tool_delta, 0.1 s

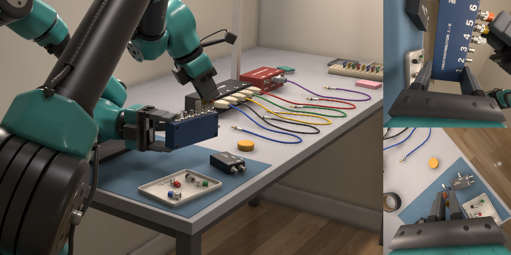R 44 389 1376, 44 88 20, 39 1 -92, 12. L -45 467 1321, 90 0 -43, 0 -100 0, 60. Camera 563, 0 33 95, 100 -1 0

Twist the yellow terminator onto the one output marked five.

R500502501487500524488 L500501501500499501490
